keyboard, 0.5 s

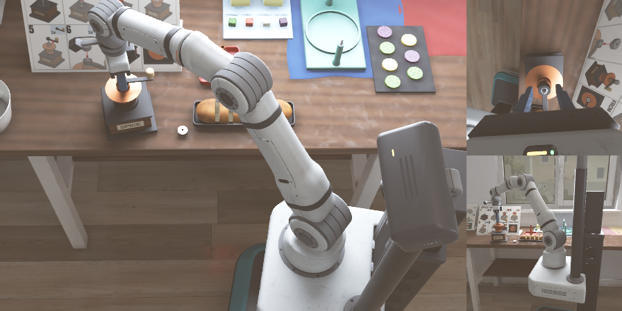R -249 1354 989, 1 100 -1, -25 1 97, 46. Base. Camera 1533, 2 87 49, 100 -2 0

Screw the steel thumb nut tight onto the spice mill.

> d44 r30 s14 q50 z2
